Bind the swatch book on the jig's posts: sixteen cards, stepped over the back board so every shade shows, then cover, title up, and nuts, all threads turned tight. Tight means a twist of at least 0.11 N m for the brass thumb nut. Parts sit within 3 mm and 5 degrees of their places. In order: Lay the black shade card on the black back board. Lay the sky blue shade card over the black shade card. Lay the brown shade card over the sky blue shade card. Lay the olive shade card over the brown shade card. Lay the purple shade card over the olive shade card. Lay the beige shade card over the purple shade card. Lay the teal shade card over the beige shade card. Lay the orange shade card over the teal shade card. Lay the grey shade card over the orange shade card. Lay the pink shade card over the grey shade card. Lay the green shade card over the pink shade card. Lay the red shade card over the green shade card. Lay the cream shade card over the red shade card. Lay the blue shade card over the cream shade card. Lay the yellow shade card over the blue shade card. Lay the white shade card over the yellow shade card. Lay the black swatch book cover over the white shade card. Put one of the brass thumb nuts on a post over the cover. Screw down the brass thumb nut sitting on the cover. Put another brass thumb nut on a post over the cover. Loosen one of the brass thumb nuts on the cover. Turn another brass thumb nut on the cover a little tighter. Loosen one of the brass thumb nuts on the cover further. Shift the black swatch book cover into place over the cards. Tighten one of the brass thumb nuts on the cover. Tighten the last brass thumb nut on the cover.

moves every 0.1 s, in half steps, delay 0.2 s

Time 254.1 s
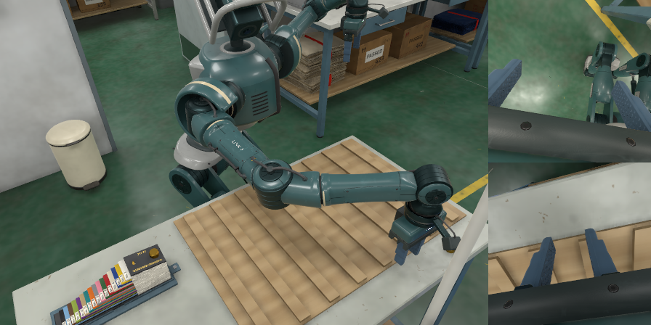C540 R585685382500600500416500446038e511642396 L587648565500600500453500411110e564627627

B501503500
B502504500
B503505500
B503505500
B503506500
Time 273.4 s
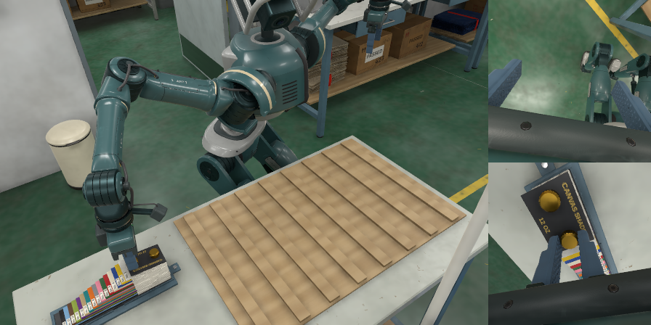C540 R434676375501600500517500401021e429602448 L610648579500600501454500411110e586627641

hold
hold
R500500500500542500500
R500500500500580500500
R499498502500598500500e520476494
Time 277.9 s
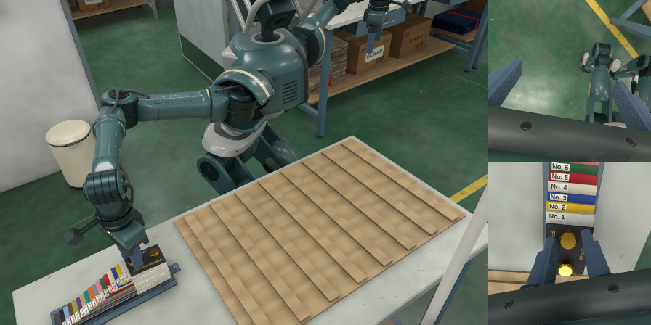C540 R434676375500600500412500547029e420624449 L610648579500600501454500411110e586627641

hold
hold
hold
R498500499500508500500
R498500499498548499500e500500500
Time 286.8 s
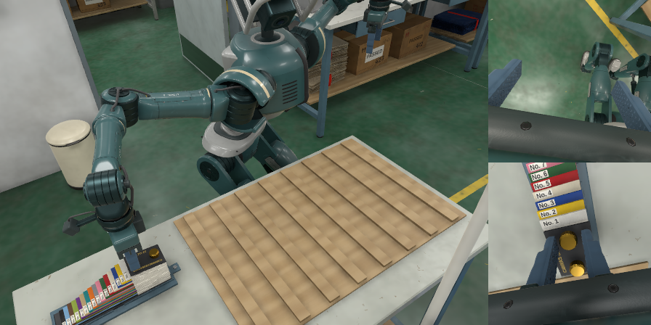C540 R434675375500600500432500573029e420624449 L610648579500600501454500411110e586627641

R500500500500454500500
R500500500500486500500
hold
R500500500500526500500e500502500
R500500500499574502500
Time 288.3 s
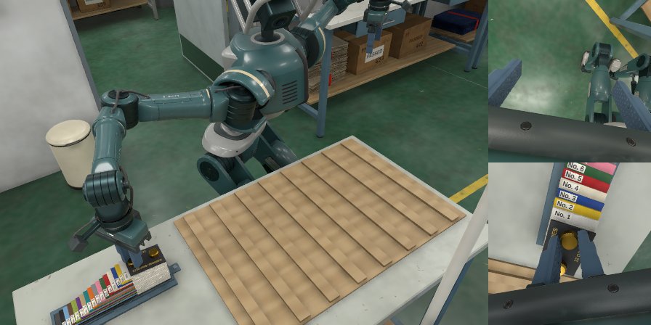C540 R434676375501600500415500553021e420623449 L610648579500600501454500411110e586627641

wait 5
R499502502
hold
hold
R500502500500512500500
R500502500500522500500
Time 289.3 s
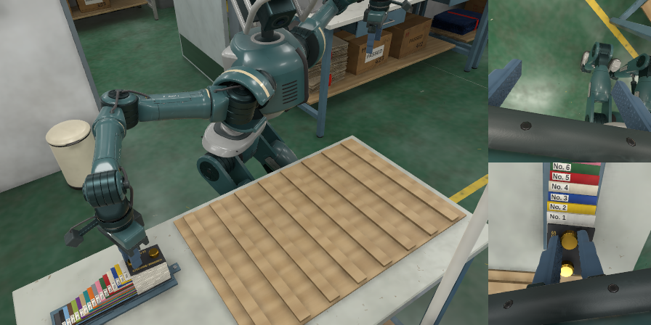C540 R434676375501600500423500563021e420624449 L610648579500600501454500411110e586627641

R500502500500526500500
R497502501500526500500
R497502501500518500500
hold
hold
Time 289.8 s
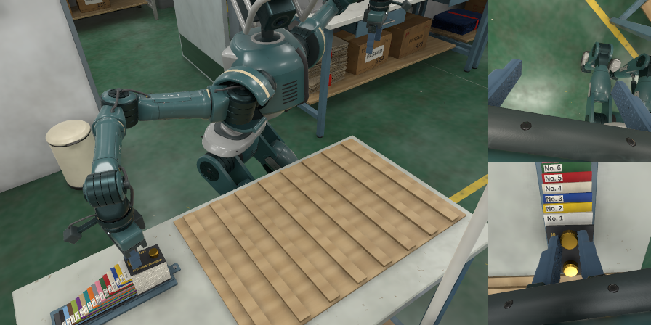C540 R434676375501600500435500576021e420623449 L610648579500600501454500411110e586627641

R498502499499514502500
R498502499499524502500
R497502501500518500500
hold
hold
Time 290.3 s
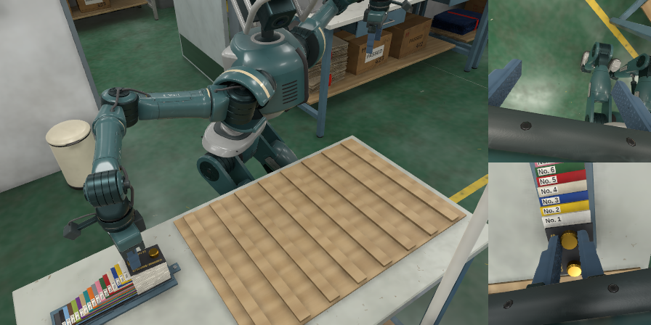C540 R434676375500600500442500581021e420622449 L610648579500600501454500411110e586627641

R497502501502482501500
R498502499502460501500
R500502500502448501500e498512499
R499502502500448500500
R499502502500466500500
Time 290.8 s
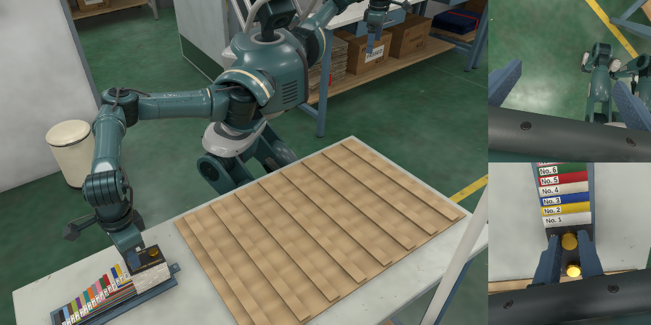C540 R434676375501600500431500572021e420623449 L610648579500600501454500411110e586627641

R499500502502484501500
hold
hold
R499500502500476500500
R499500502502454501500
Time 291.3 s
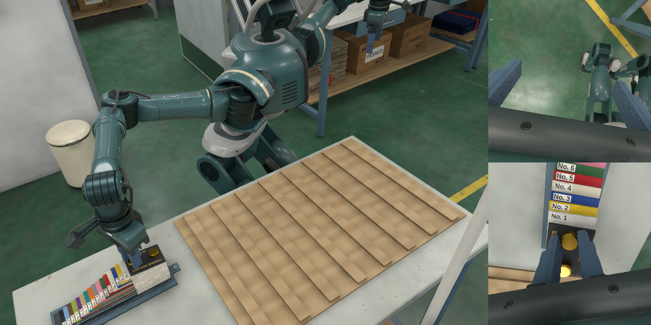C540 R434676375501600500418501558021e420624449 L610648579500600501454500411110e586627641

R500500500502444501500
R500502500501448503500
R500500500499468502500
R500500500500488500500
hold
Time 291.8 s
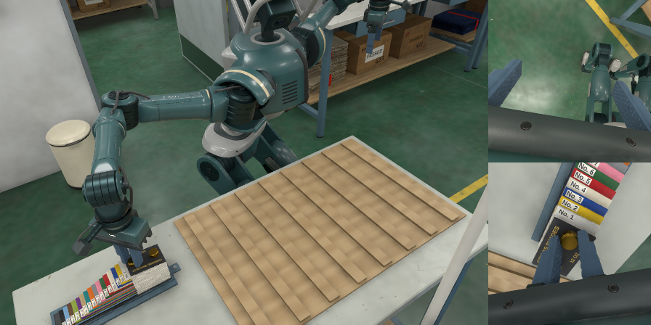C540 R434676375500600500403500524021e420624449 L610648579500600501454500411110e586627641

R500500500500498500500
R500500500500498500512
hold
hold
hold
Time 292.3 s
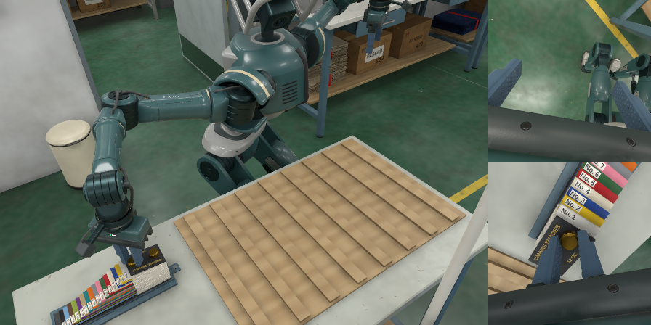C540 R434676375500600500402500521026e420624449 L610648579500600501454500411110e586627641

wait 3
R500492500500502500500
R500484500500508500500
R500484500500526500500e500500500
R500490500498546499500
R502492501498568499500
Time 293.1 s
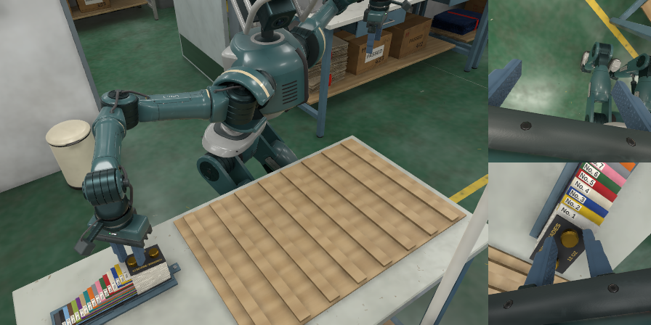C540 R434674375500600500403500525032e420624449 L610648579500600501454500411110e586627641

R504494502498584499500
R507496503498598499500
R508498506498606499500e501486507
R508498506498610499500e502486505
R510498507499612497500e502486505
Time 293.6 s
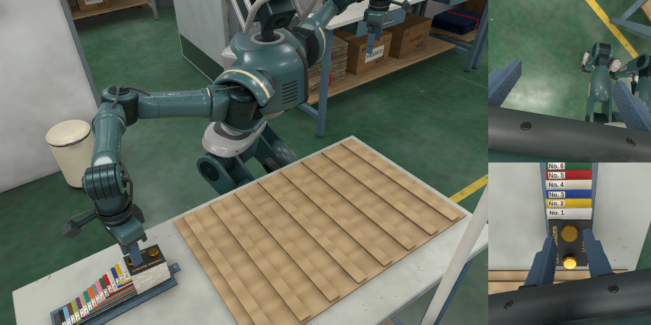C540 R435672376500600500445500583032e420620450 L610648579500600501454500411110e586627641

R510500507499612497500e503484503
R508500506498612499500
R509500504498610499500
R511500505498610499500
R510500507498610499500e506478507
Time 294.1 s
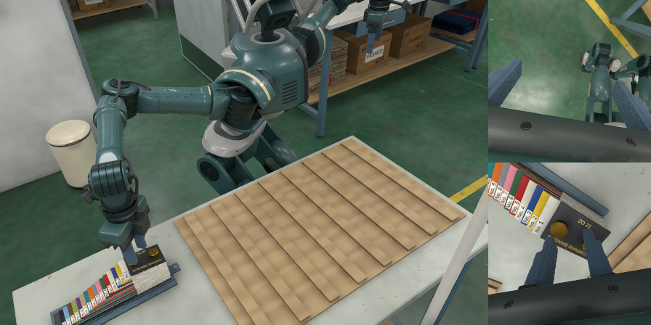C540 R437672377501600500533500594032e421616451 L610648579500600501454500411110e586627641

R508500506498612499500e507478505
R509500504498612499500e509476504
R510500507498612499500e511472505
R510498507498610499500e511472505
R508498506498610499500
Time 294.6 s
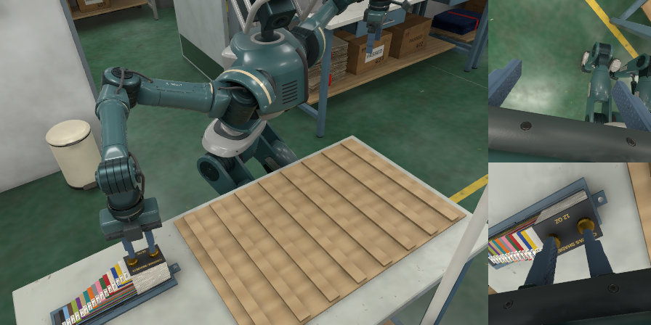C540 R440672379500600500599500511032e424608452 L610648579500600501454500411110e586627641

R509500504498612499500
R511502505498610499500
R508502506498608499500
R508502506498606499500e520470500
R507502505498596499500e518474499
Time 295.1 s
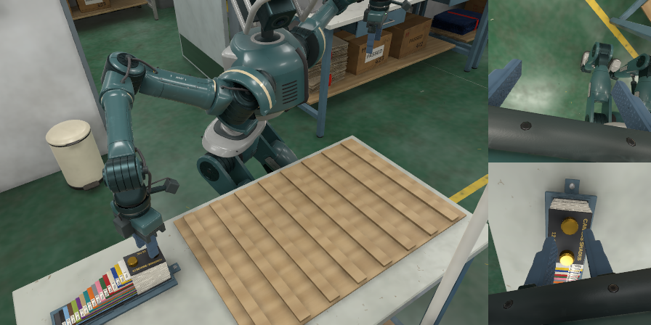C540 R443672381500600500562500422032e429599452 L610648579500600501454500411110e586627641

R507504503498584499500e519476497
R504508502498568499500
R502512501498552499500
R500518500500530500500
R500520500500510500500
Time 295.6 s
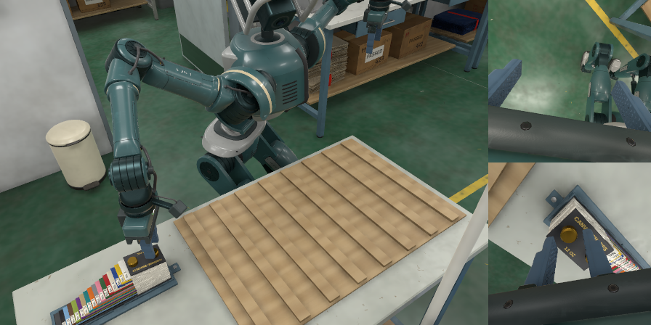C540 R444673381500600500495500400032e433594452 L610648579500600501454500411110e586627641

R500514500
hold
hold
R500500500
hold
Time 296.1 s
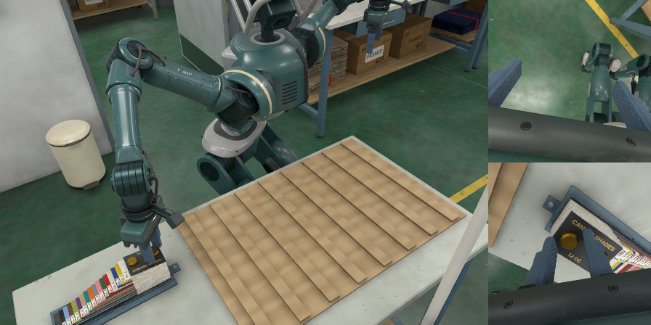C540 R444677382500600500481500402032e433594451 L610648579500600501454500411110e586627641

R500502500
R499504502500500500468
hold
R498500499
hold
R500500500500496500500
R500500500500474500500
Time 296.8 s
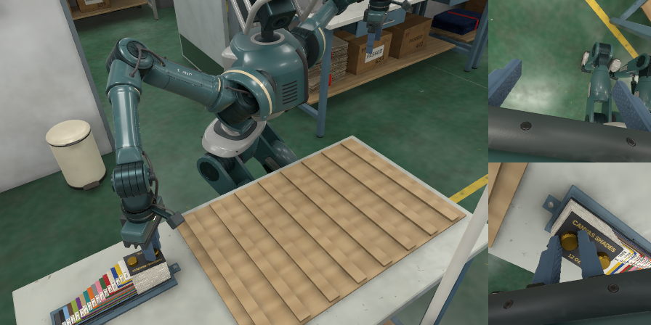C540 R444677382500600500481500402021e433594451 L610648579500600501454500411110e586627641

R500500500502450501500
R500500500502438501500
R500500500502436501500e480524506
R500500500502438501500
R500500500502438501500
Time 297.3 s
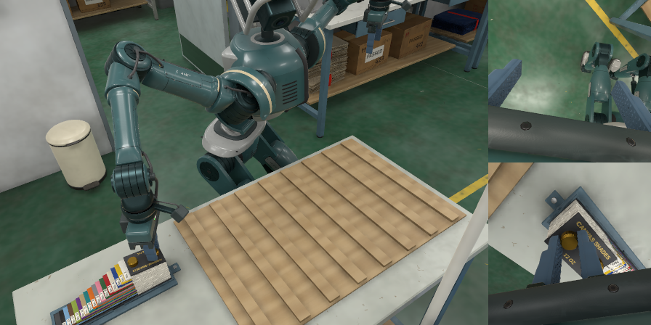C540 R444677382500600500510500401020e431596451 L610648579500600501454500411110e586627641

R500500500502436501500
R499500502502440501500
R499500502502462501500
hold
hold
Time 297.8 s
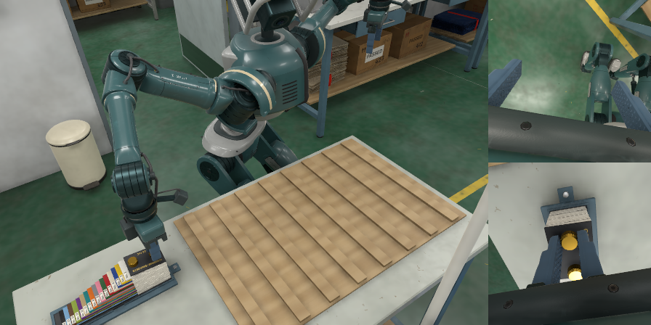C540 R444677382500600500562500422020e428601452 L610648579500600501454500411110e586627641

R499500502502456501500e491516500
R499500502504412502500
R499500502504394502500
R499500502504394502500e484530502
R499500502504394502500
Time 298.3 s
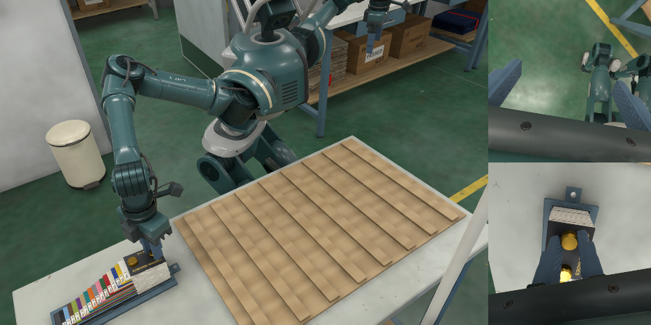C540 R444677381500600500591500458020e425606453 L610648579500600501454500411110e586627641

R499500502504398502500
R499500502502436501500
hold
hold
hold
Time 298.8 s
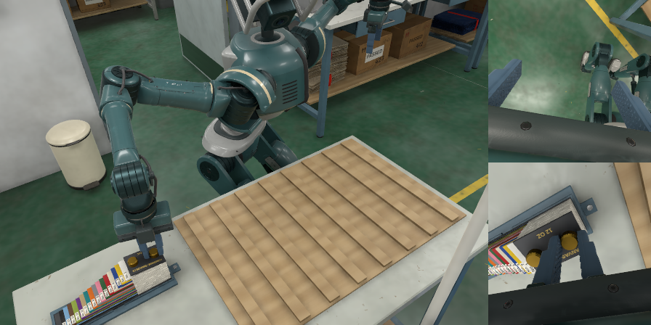C540 R444677381500600500595500532020e423610453 L610648579500600501454500411110e586627641

R499500502501456503500e496514500
R499502502501412503500
R497502501504396502500
R497502501504394502500
R497502501504392502500e492524499
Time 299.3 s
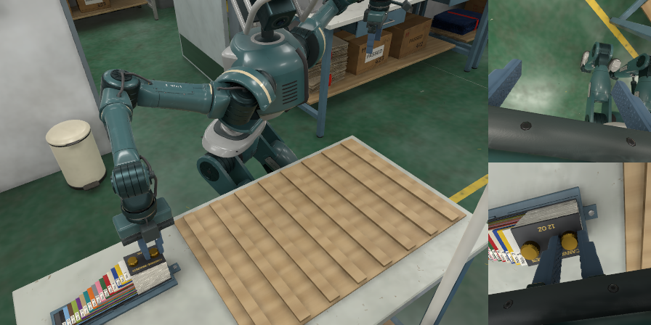C540 R444677382500600500580500560020e422613453 L610648579500600501454500411110e586627641

R497502501502400501500
R497502501502438501500
R497502501502476501500
hold
hold
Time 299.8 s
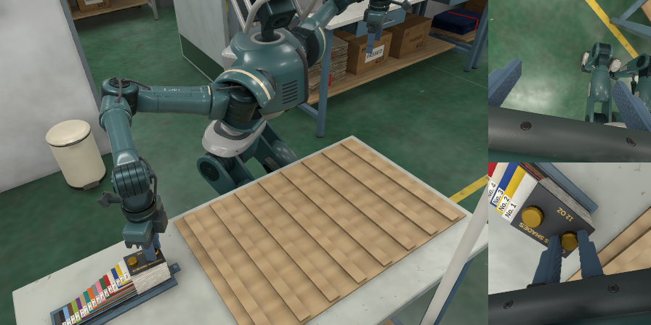C540 R444677382500600499507500600020e420618453 L610648579500600501454500411110e586627641

R497502501502456501500
R497502501504410502500e496516498
R497502501504390502500
R497502501504388502500
R497502501503388503500e497518497
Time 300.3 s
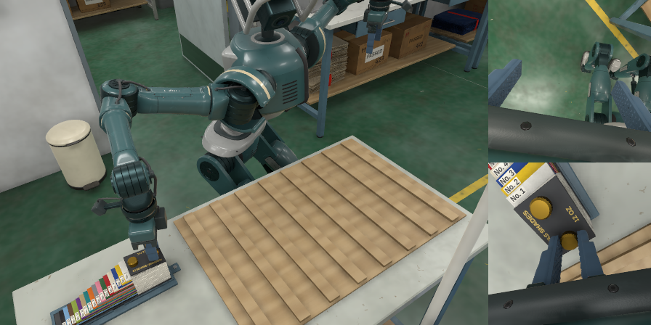C540 R444677382500600500463501593020e419621453 L610648579500600501454500411110e586627641

R497502501503388503500
R497502501503388503500
R497502501504394502512e498516495
R497502501504432502500
hold
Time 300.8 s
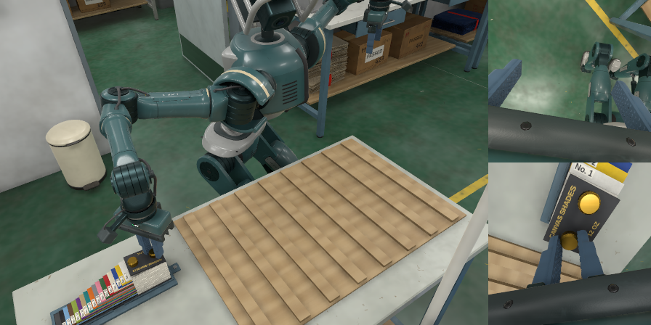C540 R444677382500600499401501517021e418625453 L610648579500600501454500411110e586627641

R503500499499496502500
hold
hold
R500498500
R500490500
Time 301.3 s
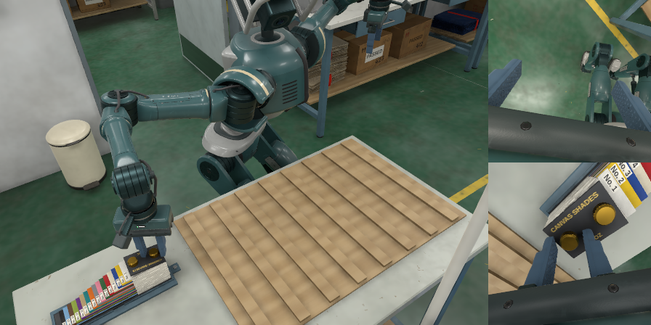C540 R444677382500600500400500497032e418625452 L610648579500600501454500411110e586627641

R496480498500502500500
R483476490500512500500
R468478479500522500500
R456490472500526500500
R453502468500524500500
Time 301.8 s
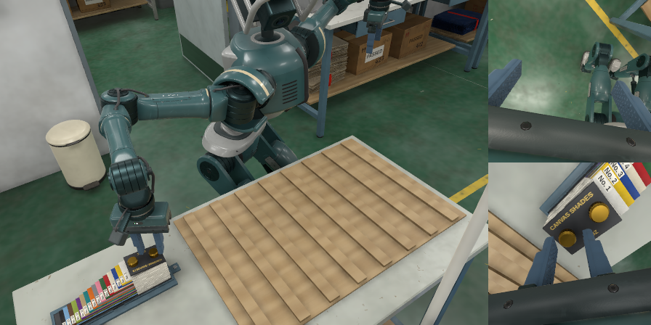C540 R442673380500600500400500502032e419624451 L610648579500600501454500411110e586627641

R468516479500516500500
R488524493
R498518499
hold
hold
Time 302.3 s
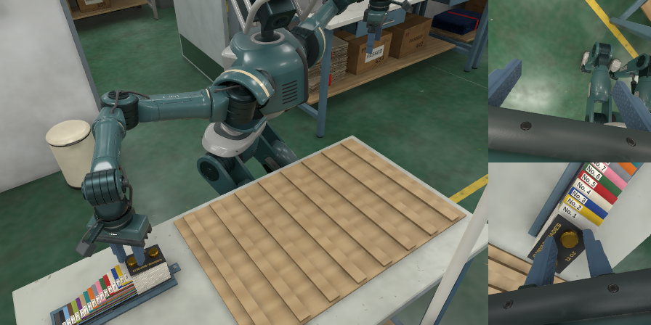C540 R434675375500600501401500517032e420624449 L610648579500600501454500411110e586627641

hold
R500500500500500500468
hold
R501500498
hold
hold
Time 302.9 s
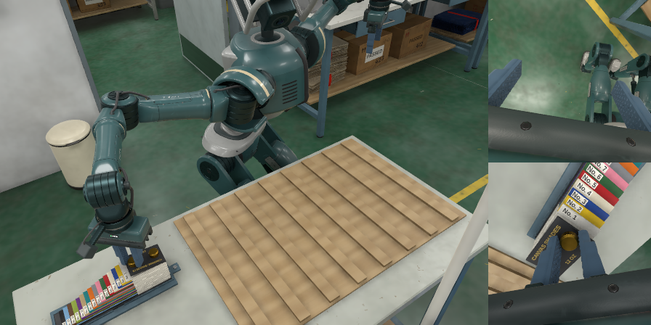C540 R434676375500600500401500517021e420624449 L610648579500600501454500411110e586627641

hold
R500500500498514499500
R500500500498536499500
R500500500500554500500e501500498
R500500500500560500500
R500500500498560499500
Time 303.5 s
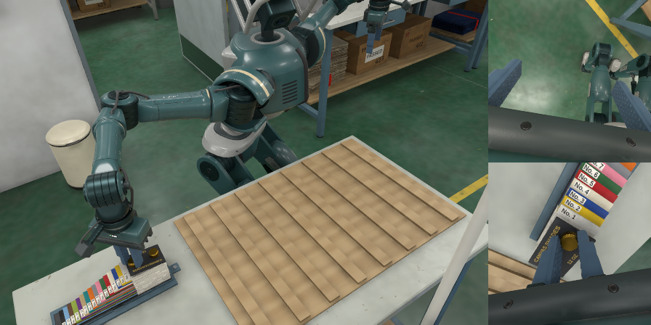C540 R434676375500600500404500528021e420624449 L610648579500600501454500411110e586627641

R500500500497560501500
R500500500500546500500
R500500500500524500500
hold
hold
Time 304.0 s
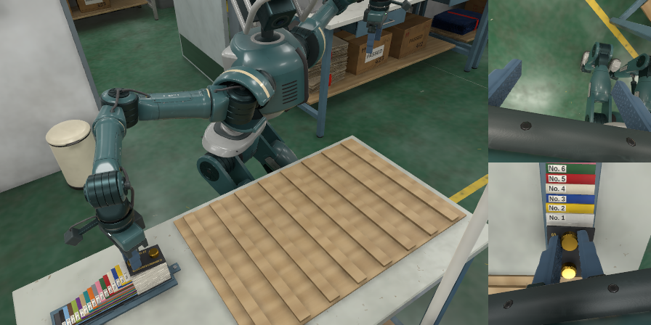C540 R434676375500600500430500571020e420622449 L610648579500600501454500411110e586627641

R500500500500538500500
R500500500498574499500e500498500
R500500500498588499500
R500500500498584499500
R498500499498556499500
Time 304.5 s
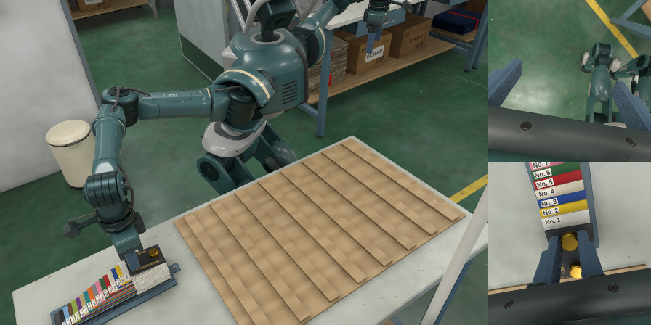C540 R434676375500600500460500591021e420622449 L610648579500600501454500411110e586627641

hold
R500500500
hold
R500500500500508500500
R500500500500544500500
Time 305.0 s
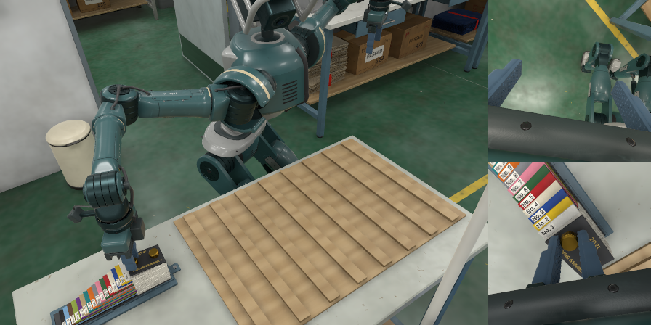C540 R434676375500600500490500600021e421620449 L610648579500600501454500411110e586627641

R500500500498584499500
R500500500497604501500e504486502
R500500500498608499500
R500500500498610499500
R497500501498602499500
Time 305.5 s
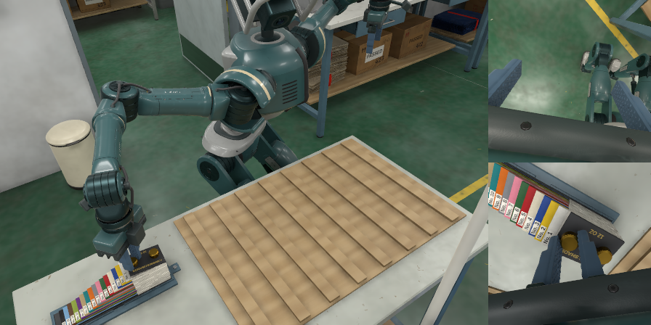C540 R434676375500600500539500592021e421618449 L610648579500600501454500411110e586627641

R500500500498566499500
hold
hold
hold
R500498500499544502500e502496501
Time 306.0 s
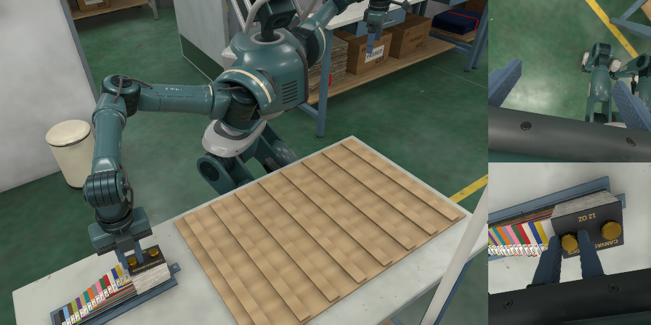C540 R434676375500600500588500547021e423614449 L610648579500600501454500411110e586627641

R500498500497588501500
R500498500498608499500
R500500500498610499500
R500500500497608501500e510478498
R500500500497600501500
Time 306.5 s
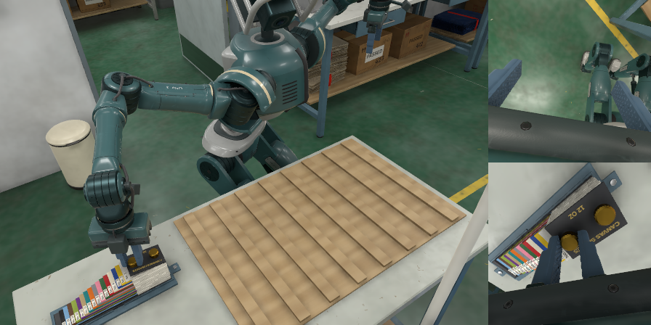C540 R434676375500600500600500499022e424612449 L610648579500600501454500411110e586627641

R500500500498566499500
hold
hold
hold
R498498499500544500500
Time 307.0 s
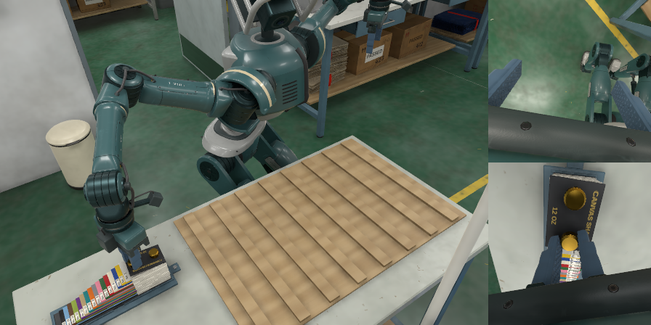C540 R434676375500600500577500437021e426608449 L610648579500600501454500411110e586627641

R498498499498588499500
R500498500498606499500e515474496
R500498500498608499500
R500500500498608499500
R500500500497602501500e518476495
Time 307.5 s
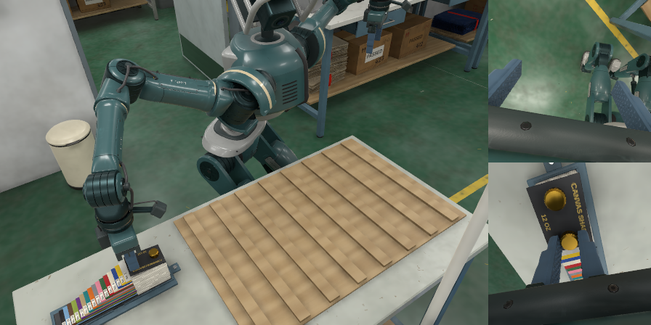C540 R434676375500600500537500407022e428604448 L610648579500600501454500411110e586627641

R500498500500566500500
R501498498500526500500
hold
hold
R500500500498514499500
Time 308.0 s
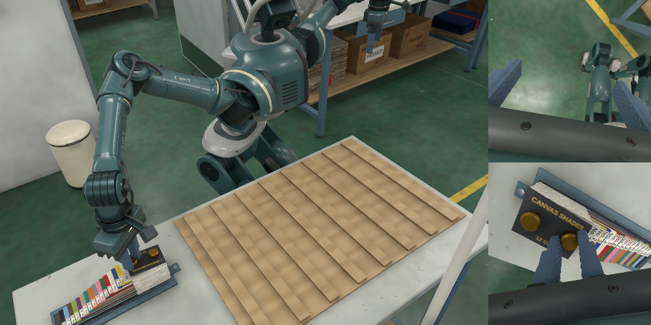C540 R434676375500600500470500405021e431599447 L610648579500600501454500411110e586627641

R500500500498526499500
R500498500498522499500
hold
hold
hold
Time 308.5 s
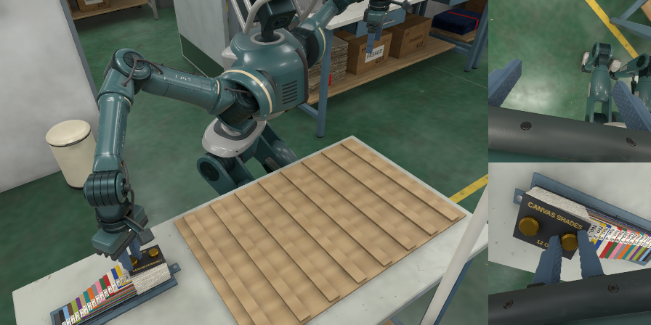C540 R434676375500600500459500409021e432598447 L610648579500600501454500411110e586627641

hold
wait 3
R500496500500514500500
R500496500500526500500
R500498500500522500500
hold
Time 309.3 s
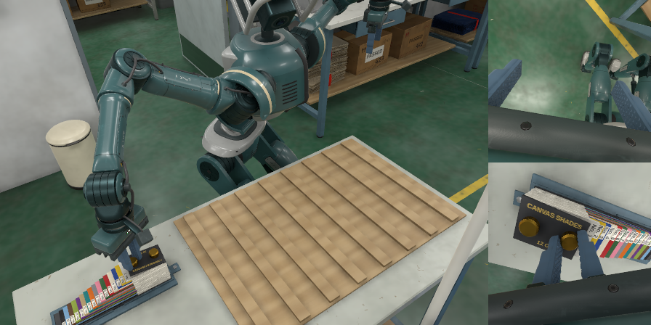C540 R434676375500600500453500411021e433597446 L610648579500600501454501411110e586627641

hold
R500498500500504500511
hold
R500498500
hold
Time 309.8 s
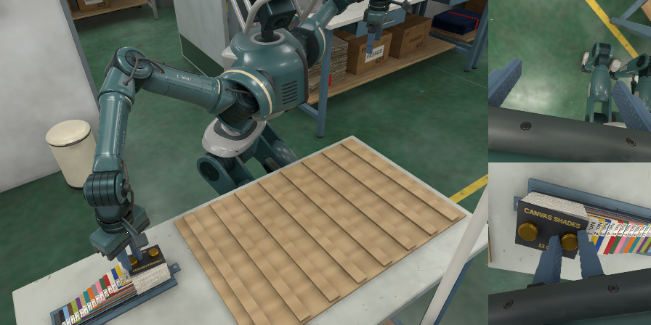C540 R434676375500600500447500415029e433597446 L610648579500600501454500411110e586627641

R500498500
R500490500
R504482502
R520480513
R538484523
